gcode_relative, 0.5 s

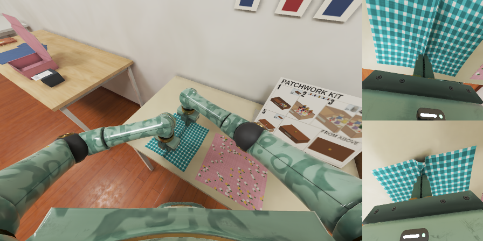R 547 -31 22, 1 0 -100, -52 -85 0, 2. L 393 66 25, 0 0 -100, -53 -85 0, 2. Base. Head 1 53. Camera 138 1 595, 60 1 -80, 1 -100 0

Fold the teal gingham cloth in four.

T1 G91 G1 X25.8 Y41.0 Z81.9 A6.9 B-4.2 C-0.3 S1.8
T2 G91 G1 X26.6 Y41.6 Z82.6 A7.1 B-4.4 C0.2 S5.4
